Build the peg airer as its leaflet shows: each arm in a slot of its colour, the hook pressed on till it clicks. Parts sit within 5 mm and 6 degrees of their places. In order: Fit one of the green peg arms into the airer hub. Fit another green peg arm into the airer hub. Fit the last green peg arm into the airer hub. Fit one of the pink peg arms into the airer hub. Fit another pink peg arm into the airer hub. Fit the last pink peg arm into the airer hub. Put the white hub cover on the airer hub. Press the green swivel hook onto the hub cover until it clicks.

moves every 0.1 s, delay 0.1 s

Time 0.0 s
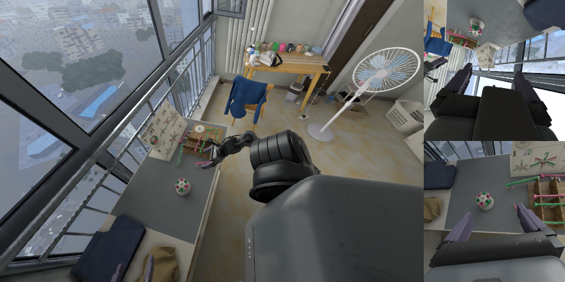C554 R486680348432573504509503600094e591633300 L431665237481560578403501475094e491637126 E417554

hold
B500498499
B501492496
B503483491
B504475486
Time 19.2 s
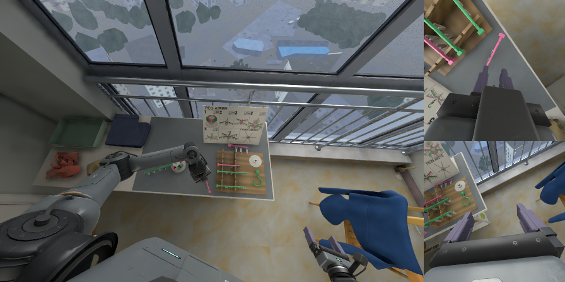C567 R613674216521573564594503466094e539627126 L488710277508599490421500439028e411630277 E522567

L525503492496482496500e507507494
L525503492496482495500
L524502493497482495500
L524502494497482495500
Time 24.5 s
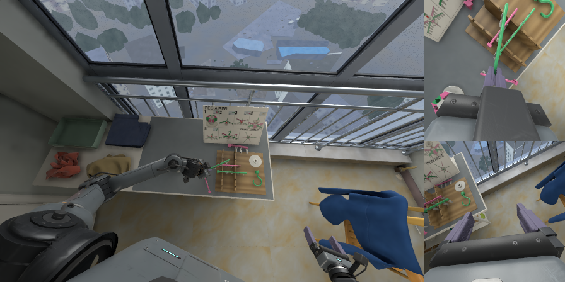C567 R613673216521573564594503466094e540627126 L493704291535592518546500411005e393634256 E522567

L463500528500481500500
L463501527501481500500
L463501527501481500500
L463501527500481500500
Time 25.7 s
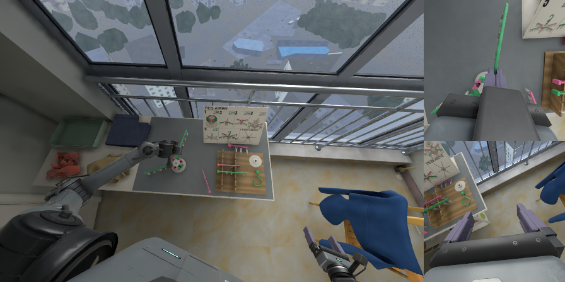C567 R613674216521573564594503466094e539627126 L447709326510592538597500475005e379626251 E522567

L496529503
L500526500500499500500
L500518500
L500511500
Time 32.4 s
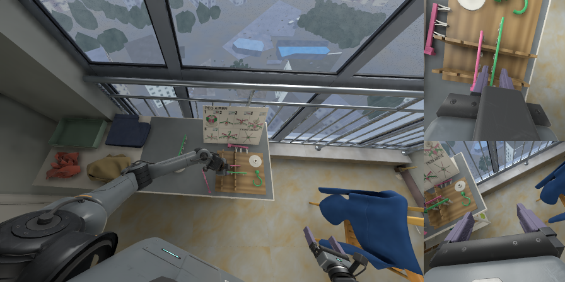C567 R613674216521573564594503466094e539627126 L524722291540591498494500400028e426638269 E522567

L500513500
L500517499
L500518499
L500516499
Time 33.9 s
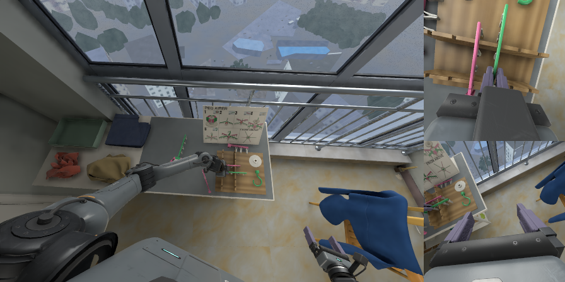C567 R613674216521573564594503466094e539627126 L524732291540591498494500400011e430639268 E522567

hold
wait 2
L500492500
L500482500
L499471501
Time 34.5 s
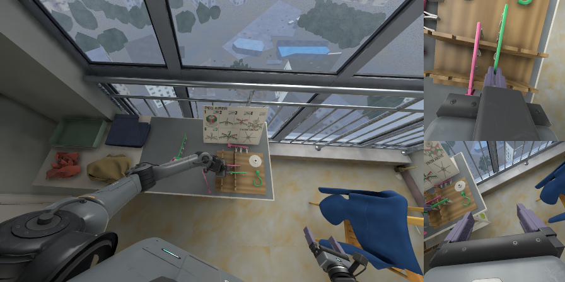C567 R613674216521573564594503466094e539627126 L524731291540591498494500400005e430639268 E522567

L499463500
L496459500499502500500e486494509
L491461499499503500500e485493510
L480468501500506500500
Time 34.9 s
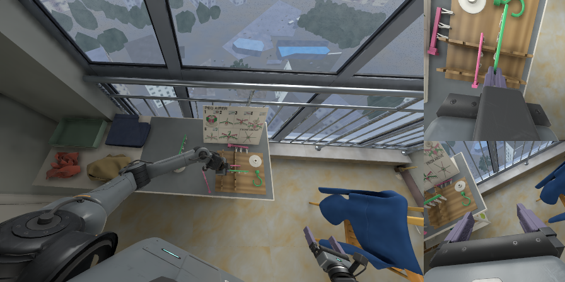C567 R613674216521573564594503466094e539627126 L524718291540591498494500400005e424637270 E522567

L469477500500509500500
L457486500499512500500
L450493500499515500500
L446497501500515500500
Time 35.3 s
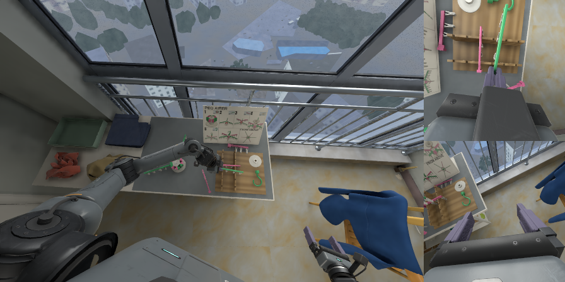C567 R613673216521573564594503466094e539627126 L510705291540591493481500402005e412633273 E522567

L445499500500515500500
L445500500499516500500
L446501501499516500500
L446503501500515500500
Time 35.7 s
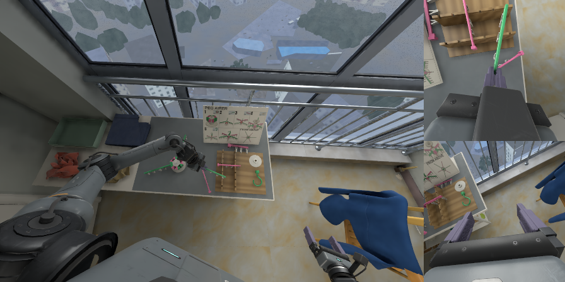C567 R613674216521573564594503466094e540627126 L486704291537591483458500409005e394625274 E522567

L447506500500515501500
L454510500500513501500
L464516501500510500500
L476524500500507500500
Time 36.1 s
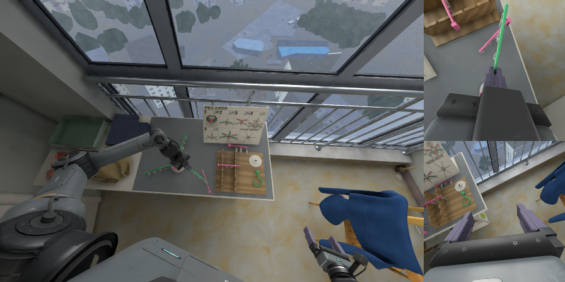C567 R613674216521573564594503466094e540627126 L466706292532592476441500419005e383617273 E522567

L485529500500504500500
L494529500
L499526500
L501518500
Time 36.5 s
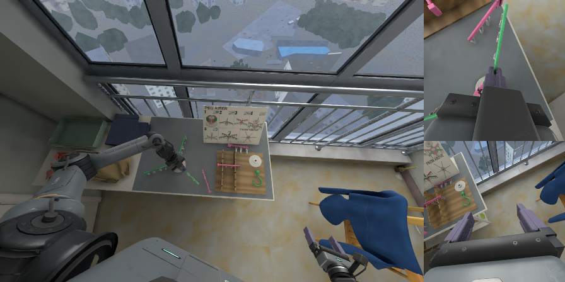C567 R613673216521573564594503466094e539627126 L456716292530591473434500425005e384618272 E522567

L500511500
L499505501
hold
hold
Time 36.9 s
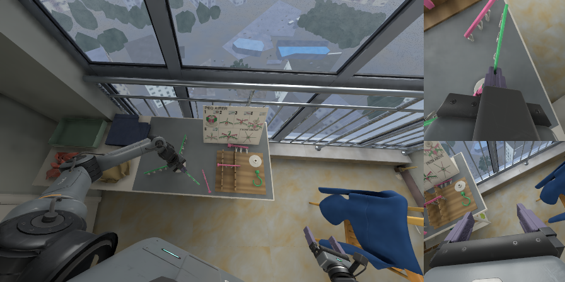C567 R613674216521573564594503466094e539627126 L456724292530592473434500425005e386621272 E522567

L501501500
L501502499
L501503499
L500503500
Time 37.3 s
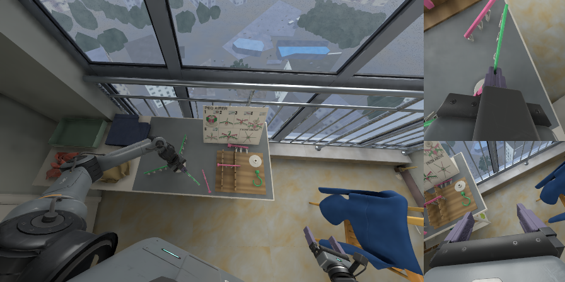C567 R613674216521573564594503466094e539627126 L456724291530592473434500425005e386621271 E522567

L500503500
L500503500
L500505500
L500507500
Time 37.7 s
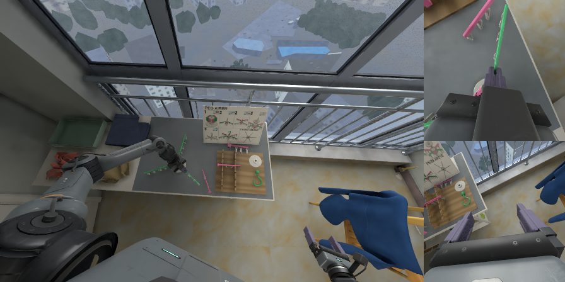C567 R613674216521573564594503466094e539627126 L456726291530592473434500425005e387622271 E522567

L500510500
L500512500
L500512500
L500510500
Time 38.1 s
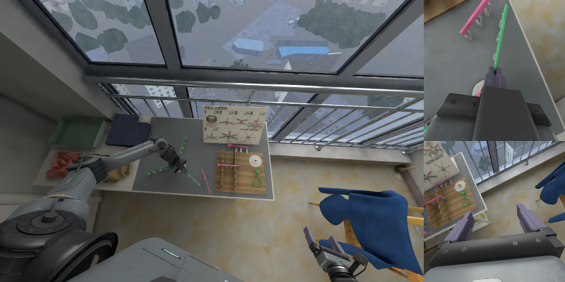C567 R613674216521573564594503466094e539627126 L456731291530591473434500425005e389623271 E522567

L500506500
hold
hold
L500501499500500500523
hold
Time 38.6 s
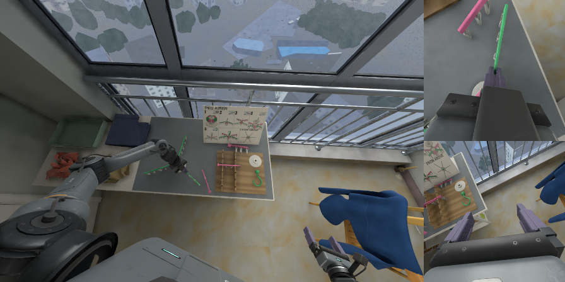C567 R613674216521573564594503466094e539627126 L456733292530592474434500425005e391624271 E522567

L500501500499500499500
hold
hold
hold
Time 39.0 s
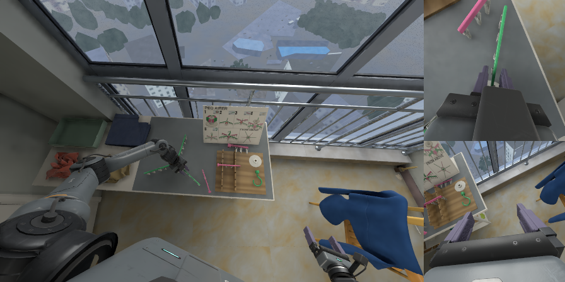C567 R613673216521573564594503466094e539627126 L456733292530591473434500425028e391625271 E522567

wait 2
L500498500
L500491499
L500482500
L502472501
L506465501500498500500
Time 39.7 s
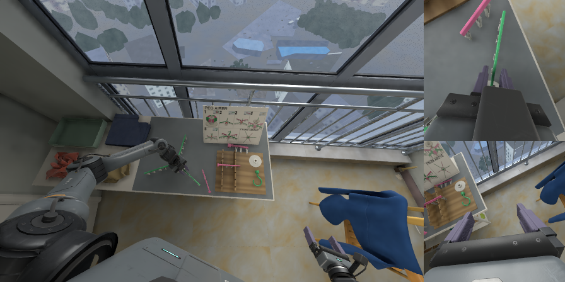C567 R613673216521573564594503466094e539627126 L456730291530591473434500425028e389623271 E522567

L516466503500495500500
L527472504500493500500
L540480506499490500500
L547487507499487500500
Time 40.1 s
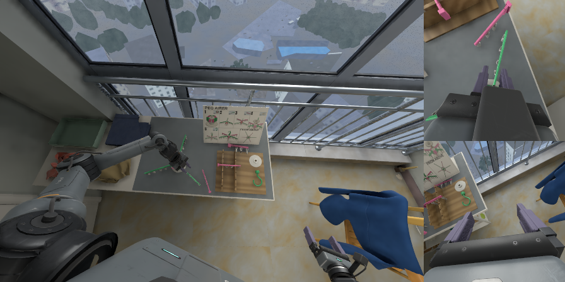C567 R613674216521573564594503466094e540627126 L463714293532592476439500421028e386620272 E522567

L551492508500486500500
L552496508500486500500
L552498508500485500500
L552500508500485500500
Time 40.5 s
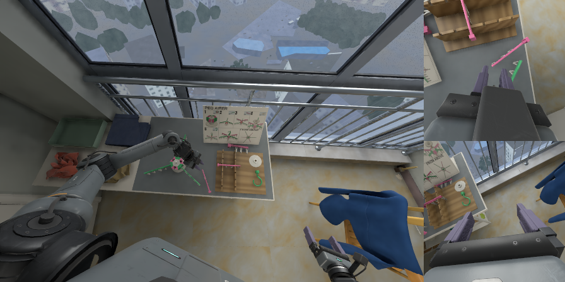C567 R613674216521573564594503465094e539627126 L485710296536591482457500410028e398626275 E522567

L552503508500486500500
L552505509501486500500
L549509508501486499500
L543512507500487499500
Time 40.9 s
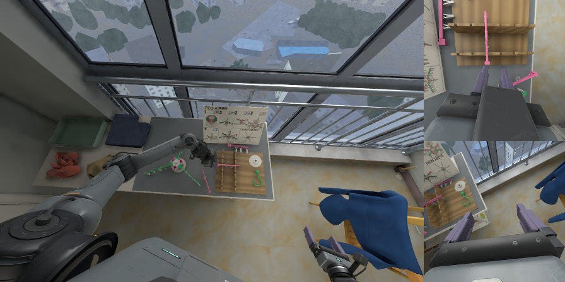C567 R613673216521573564594503465094e539627126 L508712300539592491478500403028e415632275 E522567

L533516505500490500500
L524519504501493500500
L512519503
L503515501
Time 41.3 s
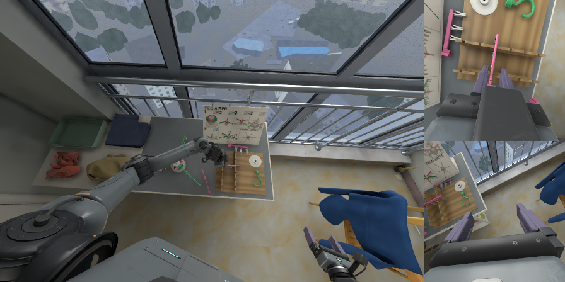C567 R613673216521573564594503465094e539627126 L524718302541591497493500400028e429635274 E522567

L500508501
L500503500500499500500
hold
hold
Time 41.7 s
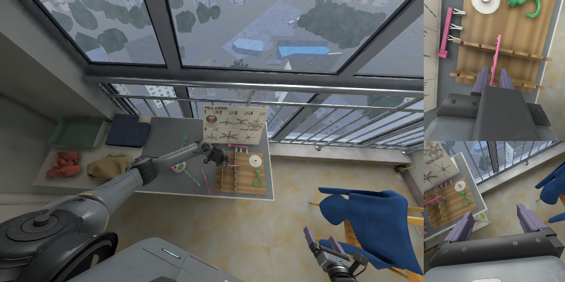C567 R613674216521573564594503466094e539627126 L525723303541591498494500400028e431635273 E522567

hold
hold
L500506500
L500512500
L500517499
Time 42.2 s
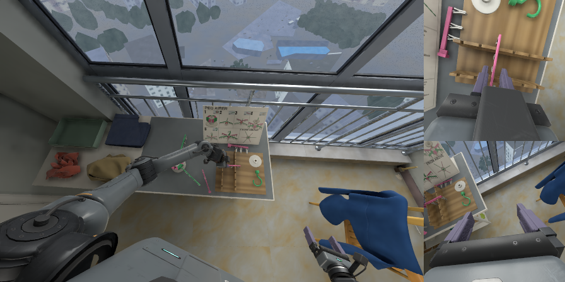C567 R613674216521573564594503466094e539627126 L525724303541591498495500400028e432636273 E522567

L500519499
L500516500
L500510501
L500505500
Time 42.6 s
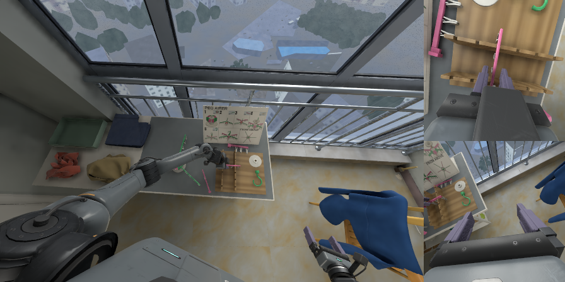C567 R613673216521573564594503466094e539627126 L525731302541591498494500400028e435636272 E522567

hold
hold
hold
L500500500500501500472
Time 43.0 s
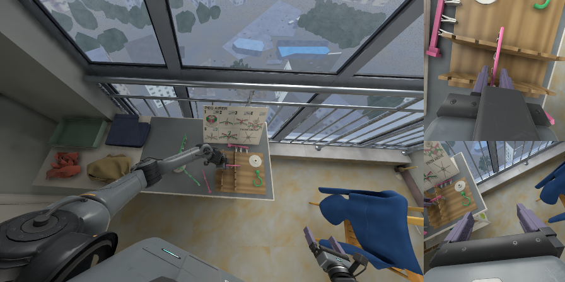C567 R613674216521573564594503466094e539627126 L525732302541591498495500400028e436636272 E522567

hold
L500500500500500500500
L500500500
hold
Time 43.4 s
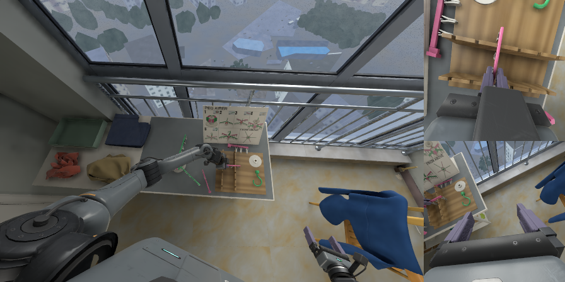C567 R613674216521573564594503466094e539627126 L525732302541591497494500400006e436636272 E522567

hold
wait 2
L500492500
L500482500
L500471501
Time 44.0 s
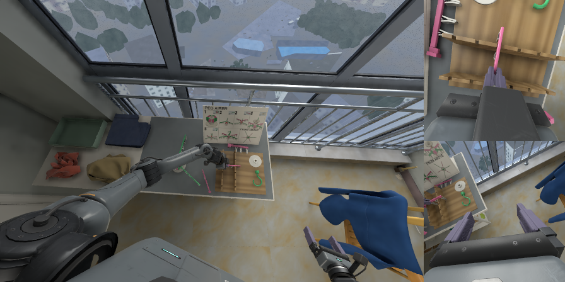C567 R613673216521573564594503466094e539627126 L525731302541591498494500400005e435636272 E522567

L500464501
L499460501500499500500
L496461501500497500500
L491469502500494500500
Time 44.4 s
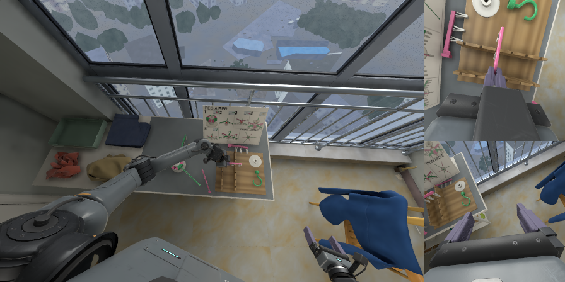C567 R613673216521573564594503466094e539627126 L525716303541591498495500400005e429635273 E522567

L486479503499490500500
L481488504499486500500
L478494505500483500500
L475498506500482500500
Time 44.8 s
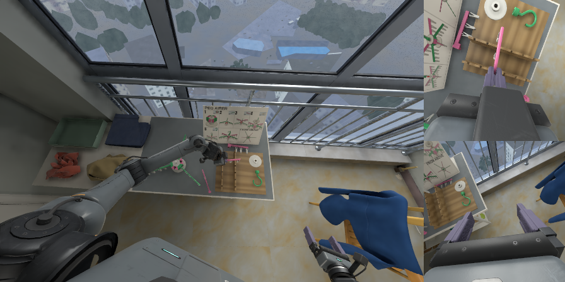C567 R613673216521573564594503466094e539627126 L519706304541591504510500400005e420636272 E522567

L475499506500482500500
L475499506500482500500
L475499506500482500500
L475499506500482500500
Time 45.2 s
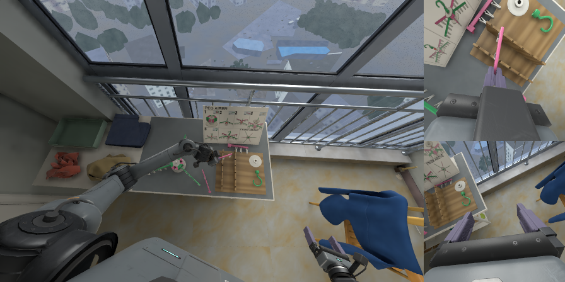C567 R613673216521573564594503466094e539627126 L508705307538591515537500407005e410637265 E522567

L475498506500482500500
L474498506500481500500
L474499505501481500500
L474500505501482500500
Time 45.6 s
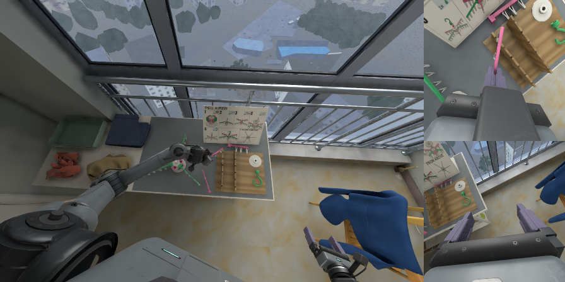C567 R613673216521573564594503466094e539627126 L496704309532591524561499421005e402637259 E522567

L474500505500482500500e484496491
L474499506500482500500
L474499506500482500500
L474500505500482500500
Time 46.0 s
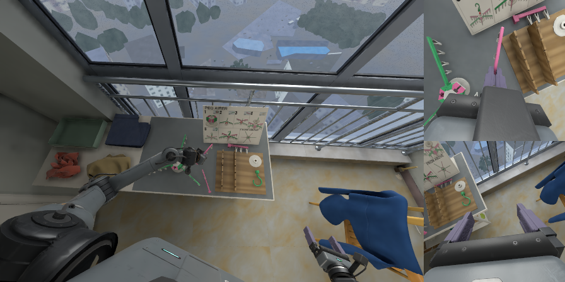C567 R613674216521573564594503466094e539627126 L485704312524591533581500441005e395635255 E522567

L474500505500482500500
L474500505500482500500
L474500505500481500500
L473500505500481501500
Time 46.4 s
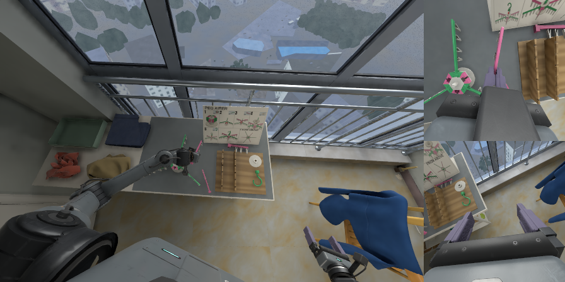C567 R613674216521573564594503466094e539627126 L473704314514591538594499466005e390635249 E522567

L474501504500482501500
L474501504501482500500
L473501504501482500500
L473500505500482500500
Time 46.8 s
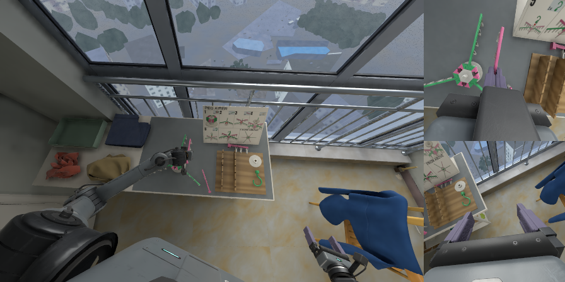C567 R613674216521573564594503466094e539627126 L463704315504591540600500490005e387634245 E522567

L474501504500482500500
L474501503500482501500
L473501504500481501500
L473501504500481500500
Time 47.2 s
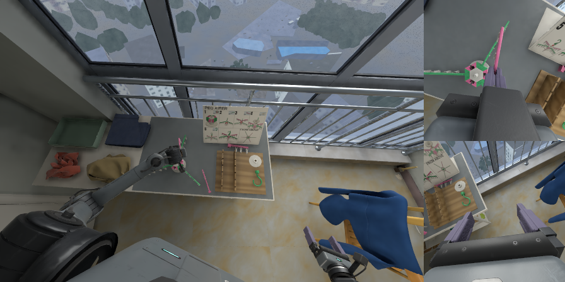C567 R613674216521573564594503466094e539627126 L449704317491591540598500522005e386634240 E522567

L474502503500482500500
L474502503500482500500
L474502504500482500500
L474502503500482500500
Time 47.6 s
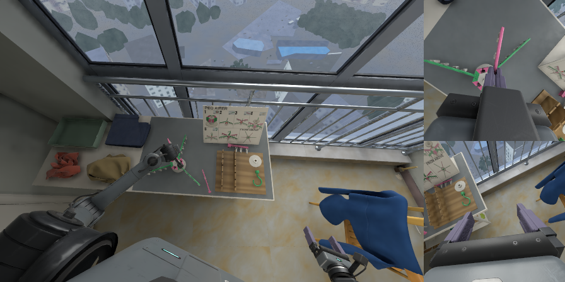C567 R613674216521573564594503466094e539627126 L439705319482591536589500545005e387636235 E522567

L475503502500482501500
L479508502500485501500
L483514503501488500500
L489522502501492500500
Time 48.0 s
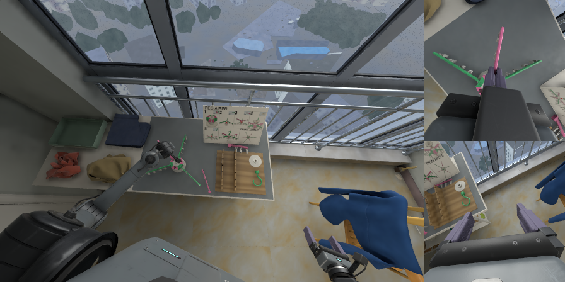C567 R613674216521573564594503466094e539627126 L427707320472591529572500569005e390637233 E522567

L494528501500496500500e500499511
L498528500
L499524500
L500517499500500500500
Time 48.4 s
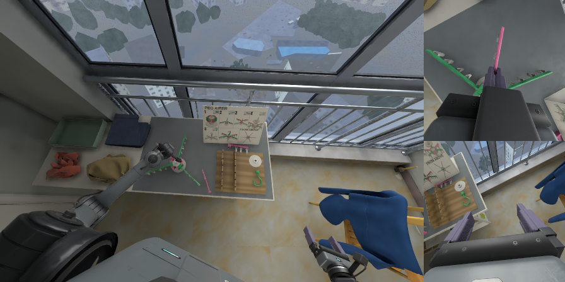C567 R613674216521573564594503466094e539627126 L423718321469591527566500575005e390637237 E522567

L501510500
L500505500
hold
hold
